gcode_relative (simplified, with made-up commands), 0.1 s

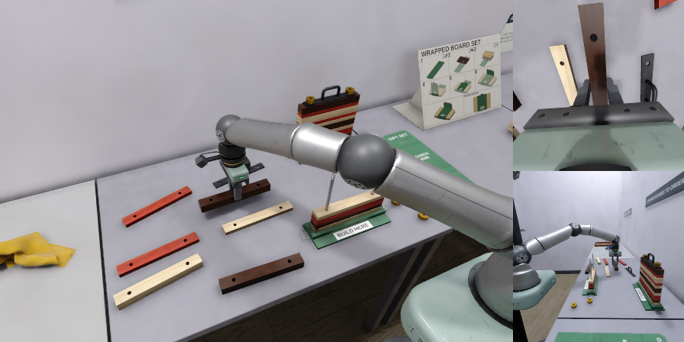R 589 426 64, 0 0 -100, 100 2 0, 29. Camera -69 631 777, 68 -28 -68, -39 -92 -1

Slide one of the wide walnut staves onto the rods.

G91 G1 X-7.6 Y-12.3 Z18.0 A0.0 B0.0 C0.0 S0.0
